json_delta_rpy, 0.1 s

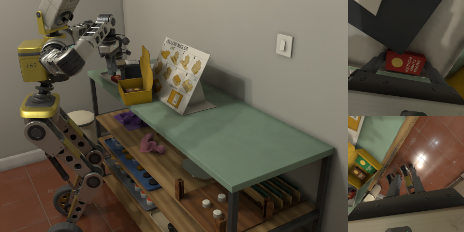R 298 -256 233, 3 0 -100, -34 -94 -1, 30. L 319 261 23, 0 0 -100, 41 -91 0, 104. Base. Camera 332 -1915 751, 12 90 -41, 99 -15 -3

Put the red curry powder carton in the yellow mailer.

{"left": {"position": {"x": 0.0, "y": 0.1, "z": -0.5}, "rotation": {"roll": 0.0, "pitch": 0.0, "yaw": -0.2}, "grip": 0.94}}
